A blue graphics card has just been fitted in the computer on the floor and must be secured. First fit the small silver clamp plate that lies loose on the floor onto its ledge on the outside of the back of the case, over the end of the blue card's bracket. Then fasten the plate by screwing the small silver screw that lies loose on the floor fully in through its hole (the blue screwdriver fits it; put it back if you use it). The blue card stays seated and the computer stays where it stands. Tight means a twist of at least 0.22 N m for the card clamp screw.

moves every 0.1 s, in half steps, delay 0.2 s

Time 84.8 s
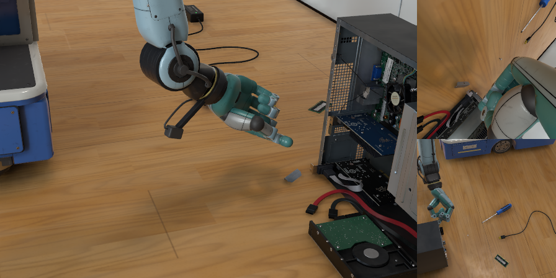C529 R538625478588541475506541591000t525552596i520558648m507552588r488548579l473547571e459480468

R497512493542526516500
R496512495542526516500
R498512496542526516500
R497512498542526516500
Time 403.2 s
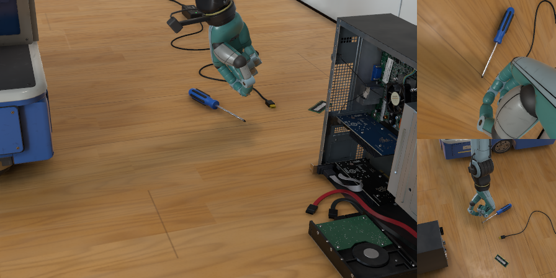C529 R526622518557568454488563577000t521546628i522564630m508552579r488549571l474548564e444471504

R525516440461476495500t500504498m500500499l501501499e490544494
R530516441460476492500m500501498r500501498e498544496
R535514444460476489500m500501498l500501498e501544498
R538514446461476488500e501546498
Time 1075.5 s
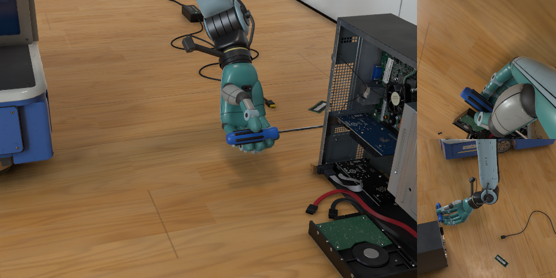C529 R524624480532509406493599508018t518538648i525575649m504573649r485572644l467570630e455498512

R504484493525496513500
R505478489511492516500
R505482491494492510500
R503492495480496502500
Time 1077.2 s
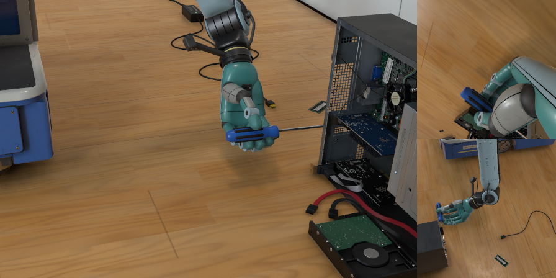C529 R524622480532505405490599502018t518538648i525575649m504573649r485572644l467570630e454500512

R505488496529498513500
R503490499533502511500
R501498510528510503500
R500510523519518493500
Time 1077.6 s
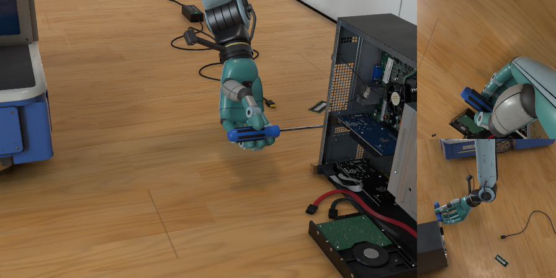C529 R524621479535516408484598511018t518538648i525575649m504573649r485572644l467570630e460489511

R500514523500518488500
R501514517484514488500
R502510508472508488500
R502508504467502489500
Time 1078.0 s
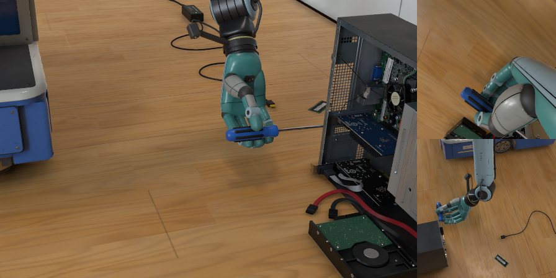C529 R524623482528523407487597520018t518538648i525575649m504573650r485572644l467570630e459490511

R502498492472490497500
R504488482482482506500
R505482480500482512500
R506482487517488515500
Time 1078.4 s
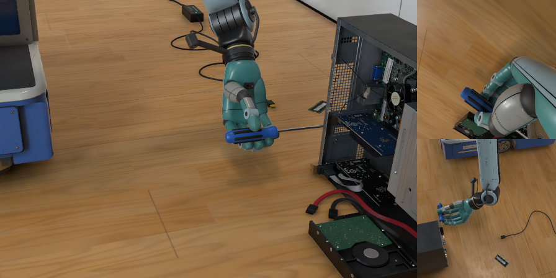C529 R524623481529507405492600505018t518538648i525575649m504573649r485572644l467570630e454500512

R504486493528494515500
R503488499533500511500
R501498510528510503500e520452487
R498510522519518493500
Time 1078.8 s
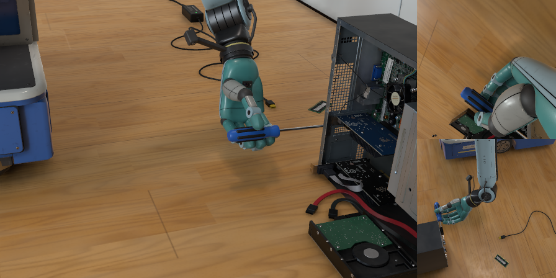C529 R524621479535516408484598511018t518538648i525575649m504573649r485572644l467570630e460489511

R500514523500518488500
R501514517482512487500
R501512510472508488500
R502508504467502489500
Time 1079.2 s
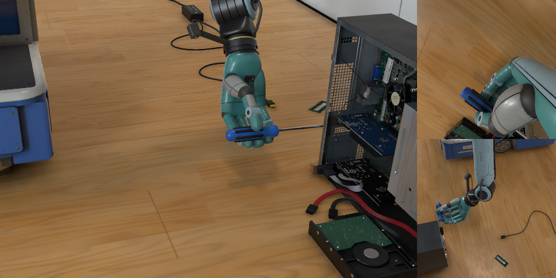C529 R524623482528523407487597520018t518538648i525575649m504573649r485572644l467570630e459490511

R502498492473492498500
R501488479481482507500
R503482480500482512500
R502484485515488514500
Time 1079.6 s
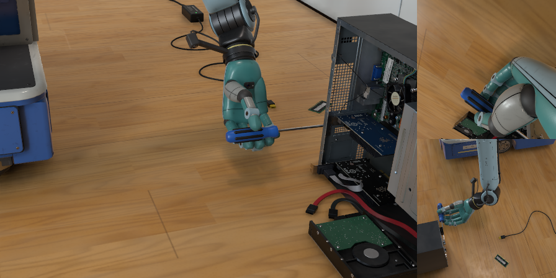C529 R524623481529508405492599505018t518538648i525574649m504573649r485572644l467570630e454501512

R501488491529494513500
R499490497533500511500
R499500509528510503500
R496510521518520494500
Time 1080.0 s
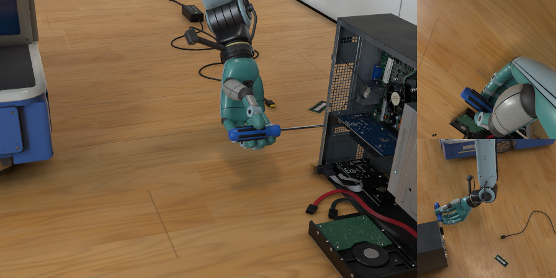C529 R525621479535516408484598511018t518538648i525574649m504573650r485572644l467570630e459489510

R496516521500520488500
R498516515484514488500
R499514509472506488500
R500510504467502489500
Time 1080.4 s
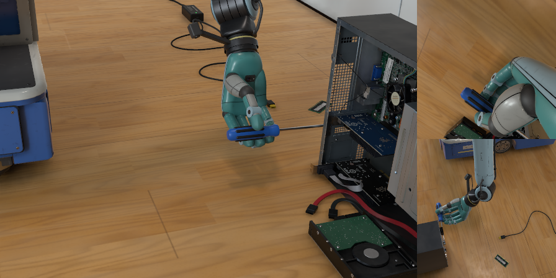C529 R524622482528523407488597520018t518538648i525574649m504573650r485572644l467570630e459490511

R499502497473496495500i500489497m501492496r500500501
R501494491483490501500
R501492491491490504500
Rr500497499
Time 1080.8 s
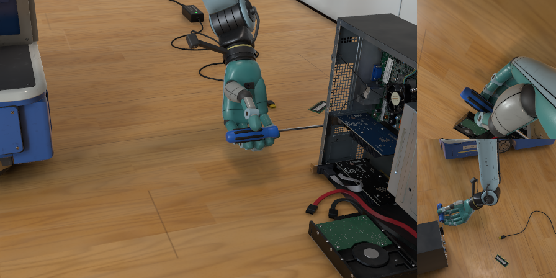C529 R524623482528507404493600505018t518538648i525575649m505573649r484572645l467570630e454502512

hold
hold
hold
hold
